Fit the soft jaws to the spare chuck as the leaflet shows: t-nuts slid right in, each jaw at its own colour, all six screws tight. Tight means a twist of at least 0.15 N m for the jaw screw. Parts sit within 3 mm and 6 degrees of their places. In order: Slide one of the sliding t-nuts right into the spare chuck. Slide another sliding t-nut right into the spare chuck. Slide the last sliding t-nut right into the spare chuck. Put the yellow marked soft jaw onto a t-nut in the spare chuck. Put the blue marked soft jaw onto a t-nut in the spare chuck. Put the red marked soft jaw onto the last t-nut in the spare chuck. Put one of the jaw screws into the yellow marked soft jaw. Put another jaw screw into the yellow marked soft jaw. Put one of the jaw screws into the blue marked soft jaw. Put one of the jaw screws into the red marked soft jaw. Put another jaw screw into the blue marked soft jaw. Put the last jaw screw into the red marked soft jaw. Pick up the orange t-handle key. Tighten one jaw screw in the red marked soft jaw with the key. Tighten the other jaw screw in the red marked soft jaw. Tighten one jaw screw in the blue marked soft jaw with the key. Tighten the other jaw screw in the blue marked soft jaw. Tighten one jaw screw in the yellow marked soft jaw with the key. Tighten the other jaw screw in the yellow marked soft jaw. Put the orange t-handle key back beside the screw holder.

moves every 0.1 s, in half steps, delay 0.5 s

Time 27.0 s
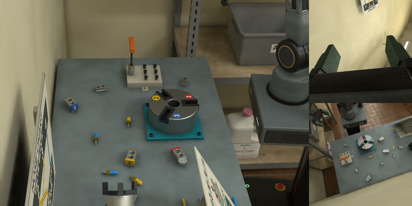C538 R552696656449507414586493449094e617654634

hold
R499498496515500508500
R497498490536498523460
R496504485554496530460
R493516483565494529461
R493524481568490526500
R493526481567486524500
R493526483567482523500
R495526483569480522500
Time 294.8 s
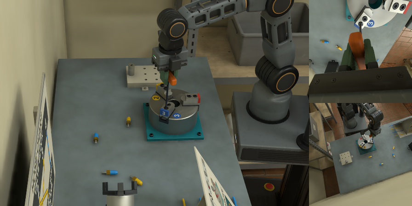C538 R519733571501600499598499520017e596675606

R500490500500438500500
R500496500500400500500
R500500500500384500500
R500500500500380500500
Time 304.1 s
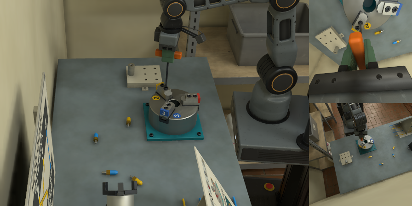C538 R519731597500600500482500402017e603674612

R500500500500614500500
R500500500500614500500
R500500500500614500500
R500500500499614498500
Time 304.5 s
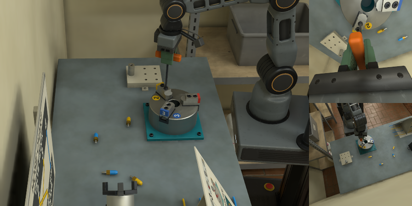C538 R519733597500600500451500413017e602674612

R500500500499614498500
R500500500500616500500
R500500500500616500500
R500500500500614500500
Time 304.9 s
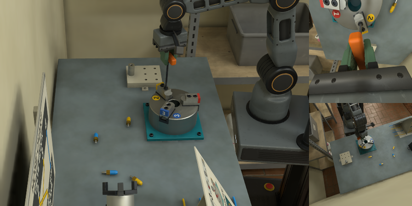C538 R519733597500600500405500467017e602674612

R500500500499614498500
R500500500499616498500
R500500500500616500500
R500500500500614500500
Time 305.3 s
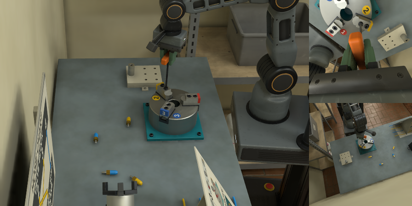C538 R519733597500600500418501558017e602674612

R500500500500614500500
R501500502500616500500
R501500502500616500500
R501500502500616500500
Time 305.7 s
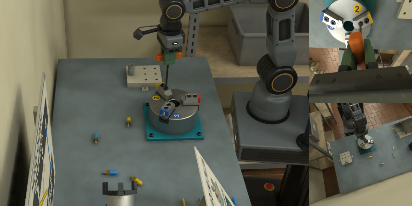C538 R519733597501600500488501599017e602674612

R500500500500614500500
R500500500500616500500
R500500500500616500500
R500498500500614500500
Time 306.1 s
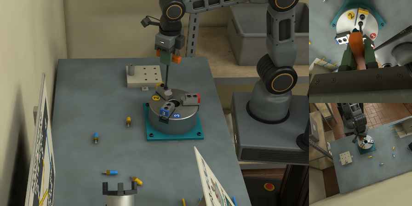C538 R519733597501600499566500575017e602674612

R500498500500614500500
R500498500500614500500
R502496499500606500500
R502494499500556500500
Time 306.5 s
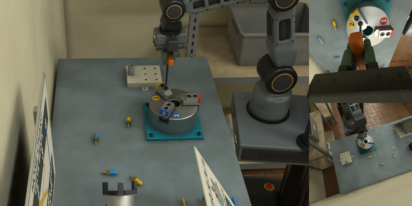C538 R519733597501600499600499500017e602674612

R500492500500494500500
R500492500500436500500
R500496500500400500500
R500500500500384500500
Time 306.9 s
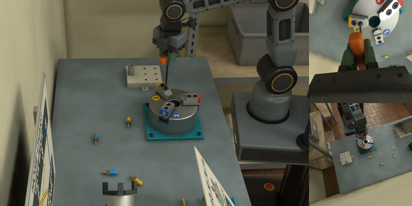C538 R519733597501600499569499427017e602674612

R500500500500382500500
R500500500500382500500
R500500500500380500500
R500498500500380500500
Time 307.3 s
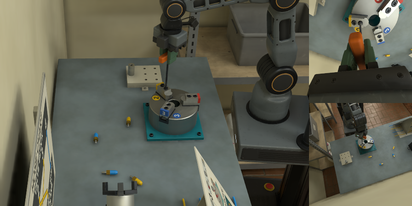C538 R519732597500600499584499446017e602674612

R500498500500380500500
R500500500500382500500
R500500500500382500500
R500500500500380500500
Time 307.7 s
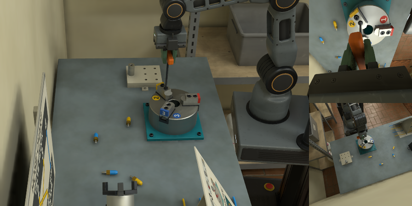C538 R519732597500600499592500539017e602674612

R500500500500378500500
R500500500500380500500
R500500500500380500500
R500500500500380500500
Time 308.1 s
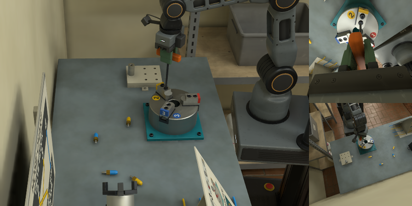C538 R519732597501600499540501592017e602674612

R500500500500380500500
R500498500501380502500
R500498500501380502500
R500500500500380500500
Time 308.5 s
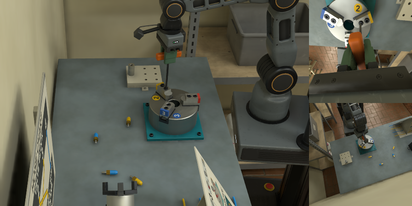C538 R519732597501600499455501589017e602674612

R500500500500382500500
R501500502500380500500
R503500501500380500500
R500500500500380500500
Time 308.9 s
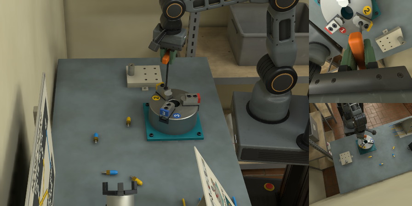C538 R519732597500600500401501510017e602674612

R500502500500388500500
R500504500500428500500
R500506500500480500500
R500506500500546500500
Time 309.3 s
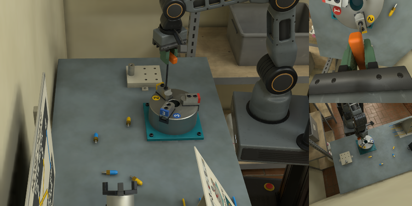C538 R519732597501600500421500439017e602674612

R500502500500596500500
R500500500500618500500
R500500500500622500500
R500500500500622500500
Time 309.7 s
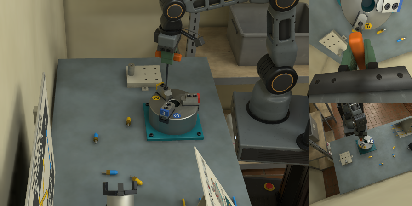C538 R519733597501600500472500404017e602674612

R500500500500622500500
R500500500500622500500
R500500500500622500500
R500500500499622498500
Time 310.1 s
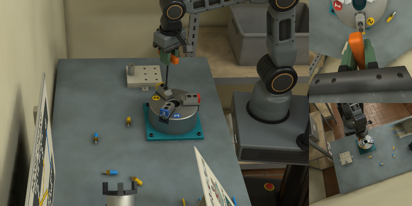C538 R519733597501600500413500451017e602674612

R500500500499622498500
R500500500499624498500
R500500500500622500500
R500500500500622500500
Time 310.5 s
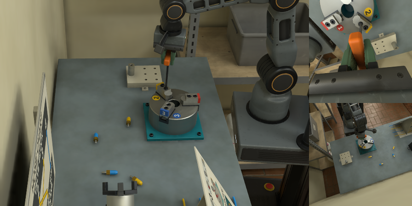C538 R519733597500600500404500527017e602674612

R500500500500622500500
R501500502500622500500
R501500502500622500500
R501500502500624500500
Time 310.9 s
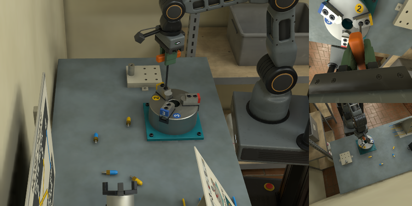C538 R519733597501600500471501596017e602674612

R500500500500624500500
R500500500500624500500
R500500500500622500500
R500500500500622500500
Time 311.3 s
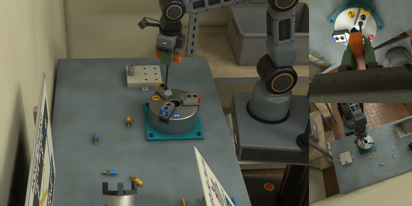C538 R519733597501600500547500588017e602674612

R500500500500622500500
R500500500500624500500
R500500500500614500500
R500500500500574500500
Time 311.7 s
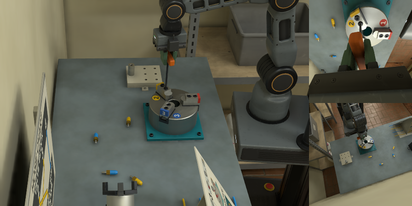C538 R519733597501600499600499507017e602674612

hold
hold
R500500500500500500500
hold
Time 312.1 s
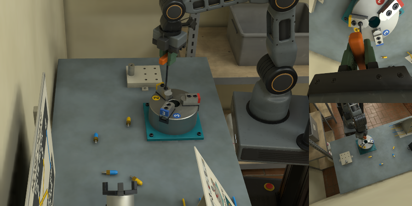C538 R519733597501600499569499428017e602674612

hold
R500496500500488500500
R500492500500468500500
R500492500500432500500
R500496500500400500500
R500498500500384500500
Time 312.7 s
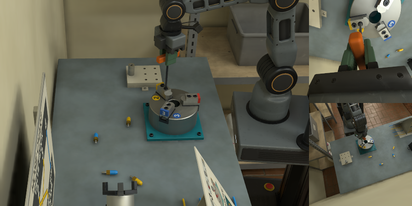C538 R519733597501600499560499420017e602674612

R500498500500382500500
R500500500500380500500
R500500500500380500500
R500500500500380500500
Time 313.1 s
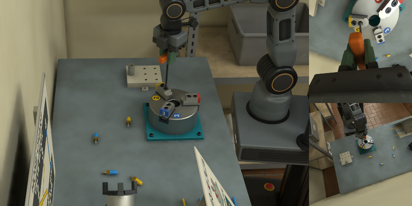C538 R519732597501600500584499445017e602674612

R500500500500382500500
R500500500500380500500
R500500500500380500500
R500500500500380500500
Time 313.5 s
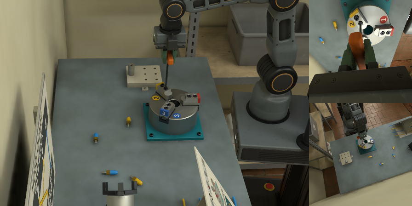C538 R519732597501600500596500529017e602674612

R500500500500380500500
R500500500500380500500
R500498500500380500500
R500498500500380500500
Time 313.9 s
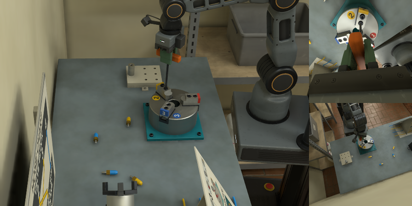C538 R519732597501600500529500596017e602674612

R500500500500380500500
R500500500500380500500
R500500500500378500500
R500500500500380500500
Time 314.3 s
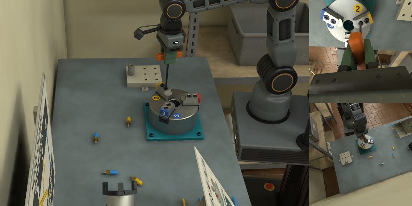C538 R519732597501600499455501589017e602674612

R500500500501380502500
R501500502501380502500
R503498501500380500500
R500500500500382500500
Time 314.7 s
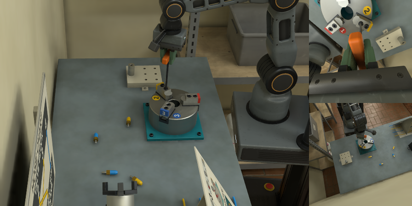C538 R519732597501600499402501521017e602674612

R500502500500388500500
R500506500500428500500
R500506500500482500500
R500504500500546500500
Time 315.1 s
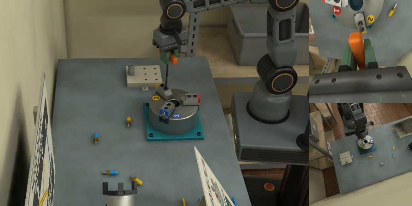C538 R519732597500600500421500438017e602674612

R500502500500594500500
R500500500500618500500
R500500500500622500500
R500500500500622500500
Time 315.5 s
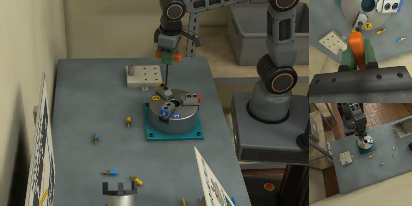C538 R519733597501600500473500404017e602674612

R500500500500622500500
R500500500499622498500
R500500500499622498500
R500500500500624500500
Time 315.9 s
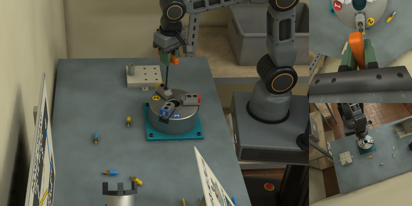C538 R519733597500600500419500441017e602674612

R500500500500624500500
R500500500499622498500
R500500500499622498500
R500500500500624500500
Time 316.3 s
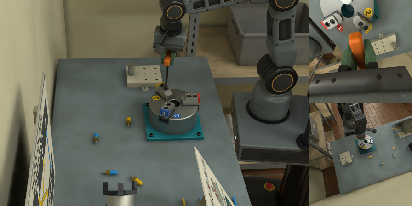C538 R519733597501600500403501526017e602674612

R501500502500624500500
R501500502500622500500
R500500500500622500500
R500500500500622500500
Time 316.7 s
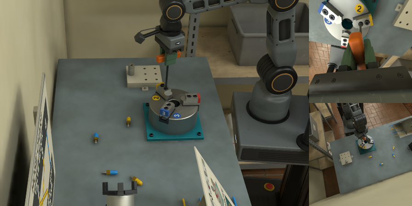C538 R519733597501600499460501592017e602674612

R500500500500622500500
R500500500500622500500
R500500500500622500500
R500500500500622500500
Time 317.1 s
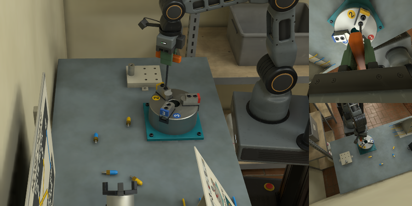C538 R519733597501600499557500582017e602674612

R500500500500624500500
R500498500500624500500
R500498500500612500500
R502494499
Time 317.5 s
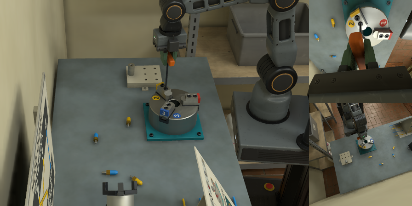C538 R519733597501600500600499507017e602674612

R502492499501496502500
R500492500500436500500
R501496502500400500500
R499500503500384500500
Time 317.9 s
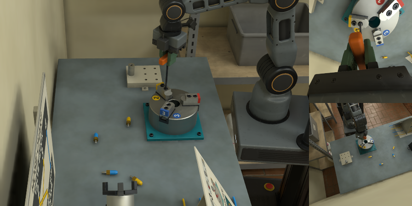C538 R519733597501600500576499435017e602674612

R500500500500382500500
R500500500500380500500
R500500500500382500500
R500498500500382500500
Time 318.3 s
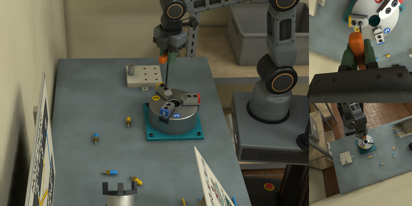C538 R519732597500600500589499455017e602674612

R500500500500380500500
R500500500500380500500
R500500500500380500500
R500500500500380500500
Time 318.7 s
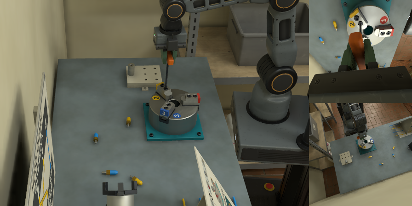C538 R519732597500600499596500529017e602674612

R500500500502380499500
R500500500502382499500
R499500498500380500500
R500500500500380500500
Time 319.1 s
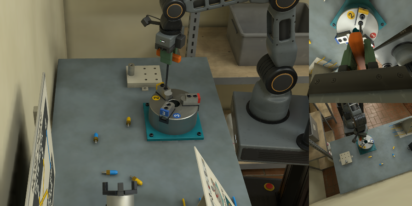C538 R519732597500600499529501596017e602674612

R500498500500380500500
R500498500500380500500
R500500500500380500500
R500500500500380500500
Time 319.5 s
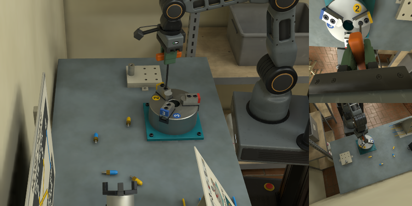C538 R519732597501600500454501589017e602674612

R500500500500380500500
R500500500500380500500
R500500500500380500500
R501498502500380500500
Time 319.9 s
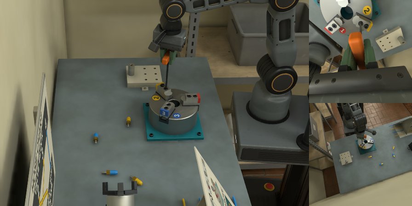C538 R519732597501600500402501522017e602674612

R501498502500388500500
R500500500500430500500
R500500500500474500500
hold
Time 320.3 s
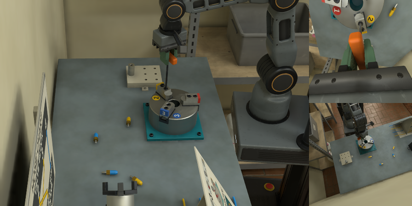C538 R519732597501600500421501439017e602674612

hold
R500504500
R500508500500510500500
R500506500500550500500
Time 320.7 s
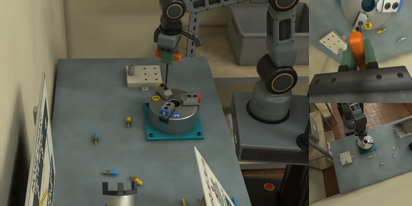C538 R519732597501600500473500404017e602674612

R500502500500594500500
R500502500500616500500
R500500500500622500500
R500500500500622500500
R500500500500622500500
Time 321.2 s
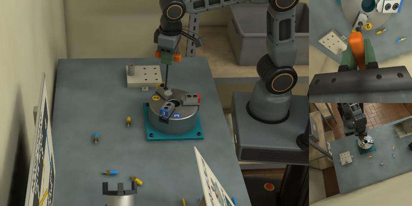C538 R519733597501600500471500404017e602674612

R500500500500624500500
R500500500500622500500
R500500500500620500500
R500500500499622498500
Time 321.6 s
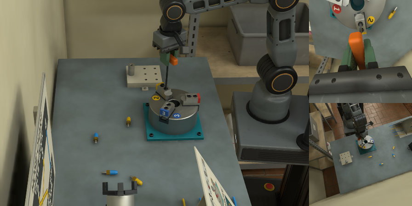C538 R519733597501600500408500462017e602674612

R500502500499622498500
R500502500500624500500
R500500500500624500500
R500500500500624500500
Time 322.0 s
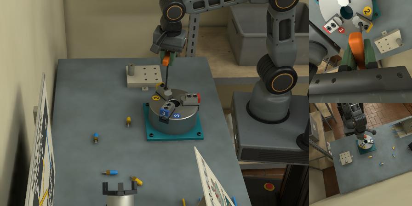C538 R519733597500600500407501538017e602674612

R500500500500622500500
R501500502500622500500
R501500502500622500500
R501500502500624500500
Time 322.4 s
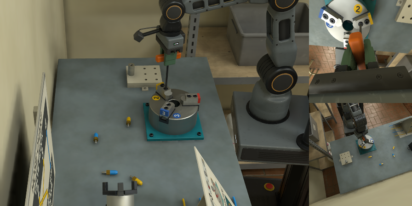C538 R519733597501600500483500598017e602674612

R500500500500622500500
R500500500500622500500
R500500500500622500500
R500500500500622500500
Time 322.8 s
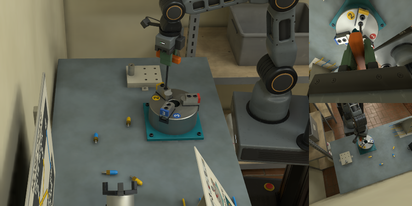C538 R519734597501600500557500582017e602674612

R500500500500622500500
R500498500500612500500
R500494500
R500492500500496500500
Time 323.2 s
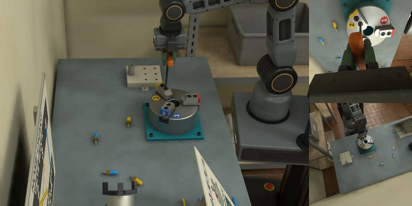C538 R519734597501600499600499495017e602674612

R500492500500436500500
R500496500500400500500
R500500500500384500500
R500500500500382500500
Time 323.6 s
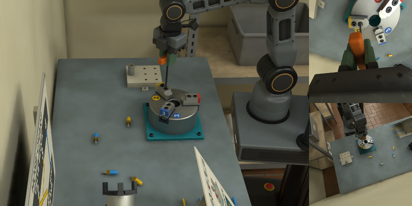C538 R519734597501600499569499428017e602674612

R500500500500382500500
R500500500500380500500
R500500500500380500500
R500500500500380500500
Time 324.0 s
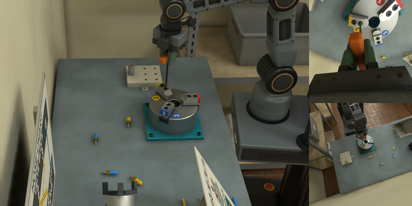C538 R519732597501600499594499465017e602674612

R500500500500380500500
R500500500500380500500
R500500500500380500500
R500498500500380500500
